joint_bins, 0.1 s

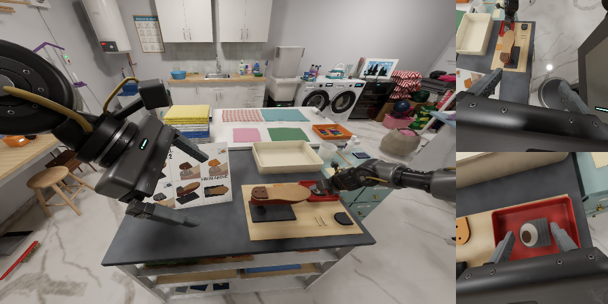R joints 89 58 -122 83 -29 -9 -67, 626 -496 46, 51 2 -86, 4 -100 0, 70. L joints 119 34 -60 142 -62 22 -54, 314 41 465, 11 -65 -75, -98 6 -20, 110. Torso joints 815. Base. Camera 138 -5 665, 80 -4 -60, -5 -100 0

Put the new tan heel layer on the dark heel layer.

132 128 128 129 127 137 114 204 128 128 128 128 128 128 128 255 128 128 128 128
